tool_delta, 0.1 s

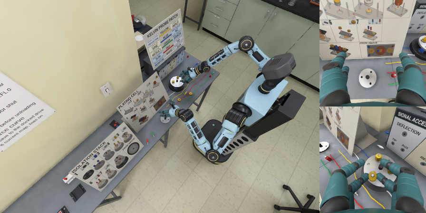R 180 1092 818, -79 61 -10, -13 -1 99, 33, tips 19 -25 131, 19 24 131, -19 15 129, -19 -15 129. L 38 1059 522, -57 62 54, 69 0 72, 112, tips 19 66 131, 19 -66 131, -19 -66 131, -19 66 131. Base. Camera 2067, -1 89 45, 100 1 0

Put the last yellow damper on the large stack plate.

R501501519500500500500i500500500m500487494r500514494 L500500500500500500500i500500500m500500500 B500500500
